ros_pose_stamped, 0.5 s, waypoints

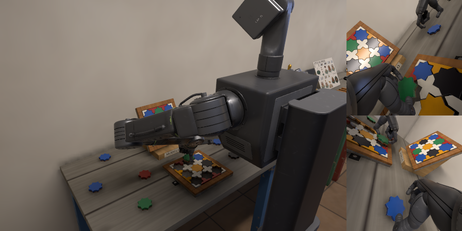R 451 -269 41, -1 0 -100, 59 81 0, 32, tips 13 8 91, 13 70 92, 5 36 62, -9 34 55, -18 33 49. L 388 -3 47, 0 0 -100, -93 38 0, 28, tips 13 -12 91, 13 -66 92, 6 -38 53, -8 -35 47, -18 -35 43. Base. Camera -315 619 695, 73 -55 -41, -60 -80 0
right_pose: {position: {x: 0.4505, y: -0.2692, z: 0.0406}, orientation: {x: -0.309, y: -0.951, z: -0.001, w: 0.003}}
right_gripper: {position: 0.0323}
right_thumb: {thumb_x: 0.0129, thumb_y: 0.0082, thumb_z: 0.0912}
right_index: {index_x: 0.0130, index_y: 0.0698, index_z: 0.0917}
right_middle: {middle_x: 0.0047, middle_y: 0.0364, middle_z: 0.0622}
right_ring: {ring_x: -0.0086, ring_y: 0.0340, ring_z: 0.0553}
right_little: {little_x: -0.0177, little_y: 0.0333, little_z: 0.0494}
left_pose: {position: {x: 0.3878, y: -0.0031, z: 0.0467}, orientation: {x: -0.557, y: 0.830, z: 0.001, w: 0.002}}
left_gripper: {position: 0.0279}
left_thumb: {thumb_x: 0.0129, thumb_y: -0.0116, thumb_z: 0.0913}
left_index: {index_x: 0.0130, index_y: -0.0662, index_z: 0.0918}
left_middle: {middle_x: 0.0057, middle_y: -0.0380, middle_z: 0.0529}
left_ring: {ring_x: -0.0081, ring_y: -0.0351, ring_z: 0.0472}
left_little: {little_x: -0.0184, little_y: -0.0352, little_z: 0.0428}
base: {forward: 0.0000, left: 0.0000, turn_left: 0.000}

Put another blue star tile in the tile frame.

right_pose: {position: {x: 0.4499, y: -0.2672, z: 0.0127}, orientation: {x: -0.309, y: -0.951, z: -0.001, w: 0.002}}
right_gripper: {position: 0.0351}
right_thumb: {thumb_x: 0.0129, thumb_y: 0.0062, thumb_z: 0.0932}
right_index: {index_x: 0.0130, index_y: 0.0712, index_z: 0.0932}
right_middle: {middle_x: 0.0052, middle_y: 0.0363, middle_z: 0.0618}
right_ring: {ring_x: -0.0086, ring_y: 0.0340, ring_z: 0.0549}
right_little: {little_x: -0.0174, little_y: 0.0333, little_z: 0.0496}
left_pose: {position: {x: 0.3881, y: -0.0021, z: 0.0278}, orientation: {x: -0.552, y: 0.834, z: -0.022, w: -0.006}}
left_gripper: {position: 0.0125}
left_thumb: {thumb_x: 0.0127, thumb_y: -0.0190, thumb_z: 0.0900}
left_index: {index_x: 0.0141, index_y: -0.0582, index_z: 0.0896}
left_middle: {middle_x: 0.0057, middle_y: -0.0380, middle_z: 0.0528}
left_ring: {ring_x: -0.0082, ring_y: -0.0349, ring_z: 0.0479}
left_little: {little_x: -0.0181, little_y: -0.0349, little_z: 0.0431}
base: {forward: -0.0001, left: -0.0001, turn_left: 0.000}
